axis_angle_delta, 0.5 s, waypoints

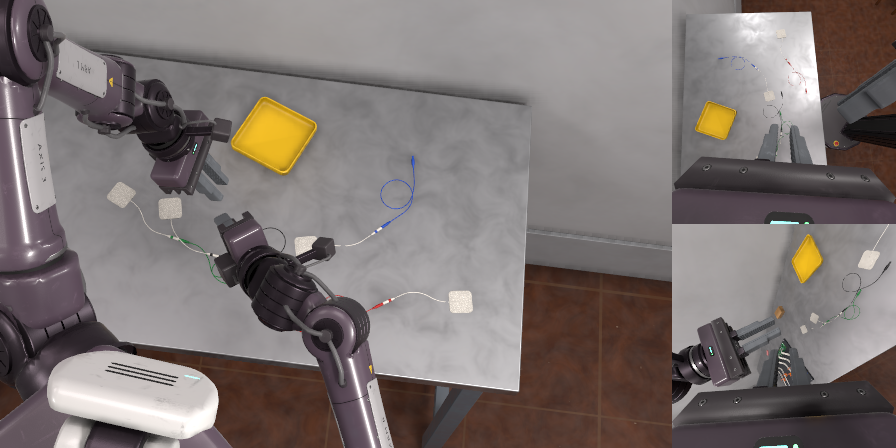R 361 292 326, 16 78 -60, -13 -59 -80, 15. L 400 365 295, 23 -36 -90, -84 -54 0, 16. Camera 62 -177 1634, 29 26 -92, 74 -67 4

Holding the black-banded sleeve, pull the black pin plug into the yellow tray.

right position: 0.0 0.0 -12.3
left position: 0.0 0.0 -12.4
